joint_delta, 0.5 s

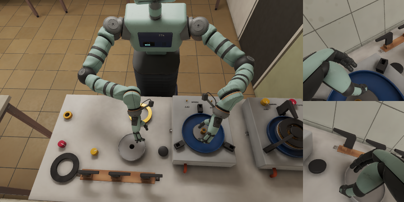R joints 80 41 -57 95 65 -87 121, 637 -34 871, 12 40 -91, 96 -29 0, 42, tips 12 12 104, 18 66 105, 4 67 105. L joints 73 62 -36 88 97 -79 66, 655 215 957, -3 -41 -91, -100 2 2, 42, tips 13 -12 104, 18 -67 105, 4 -66 105. Torso joints 155. Base. Camera 933 43 1673, -52 -6 -85, -5 100 -4

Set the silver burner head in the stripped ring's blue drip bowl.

R410635522536467586474499t500500500i500500500m500500500 L552340446413414539485501t500500500i500500500m500500500 T501 B500500500
